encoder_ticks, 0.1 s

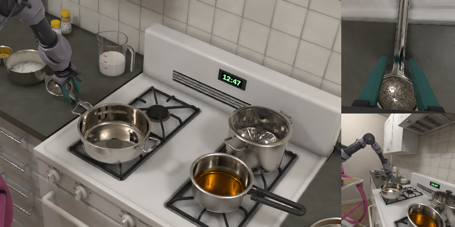R joints -41 42 12 108 -38 15 -55, 629 386 34, 22 25 -94, -72 -61 -33, 39. Camera 621 -1203 1203, 18 77 -62, 98 -17 7
1582,2526,2179,3275,1621,2224,1422,39

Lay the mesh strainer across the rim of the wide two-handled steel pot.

1574,2538,2170,3269,1620,2214,1431,39
